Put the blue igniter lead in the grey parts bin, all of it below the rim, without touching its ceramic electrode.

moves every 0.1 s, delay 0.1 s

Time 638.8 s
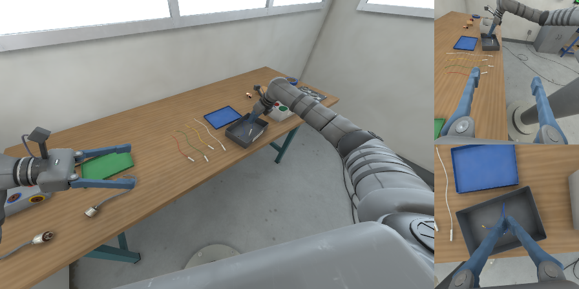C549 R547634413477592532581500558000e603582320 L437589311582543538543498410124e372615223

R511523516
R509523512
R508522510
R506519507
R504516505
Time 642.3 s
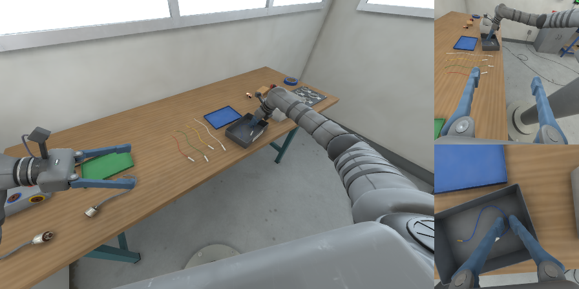C549 R551645419477592532581500558013e599586321 L437589311582543538543498410124e372615223

R501466499
R501458498500500500524
R504451495
R506448491500499500540
R509449488499500500540
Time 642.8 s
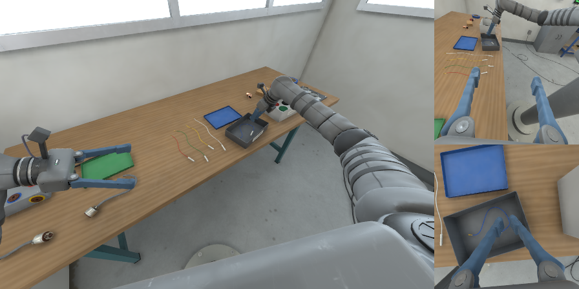C549 R552629418477592533581499558034e603579321 L436589311582542538543498410124e372615223

R510453486499500500536
R509461488
R507471490
R505482494
hold
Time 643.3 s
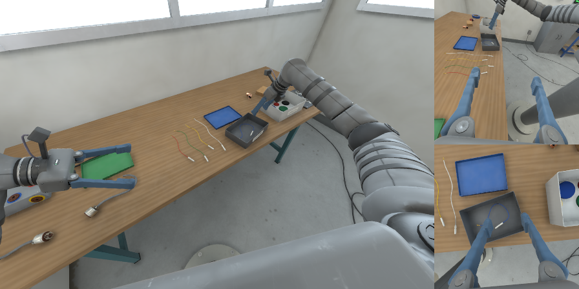C549 R556614413477592533581499558070e608573320 L437589311582542538543498410124e372615223

hold
hold
hold
hold
hold
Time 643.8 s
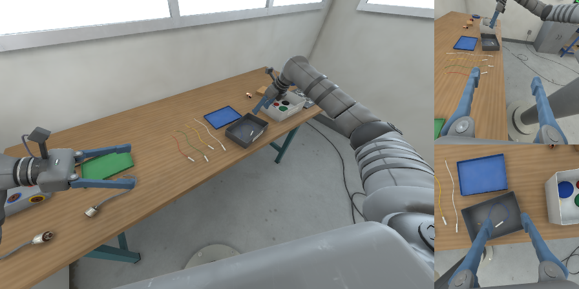C549 R556613413477592532581500558070e608573320 L437589311582543538543498410124e372615223

hold
hold
hold
hold
hold
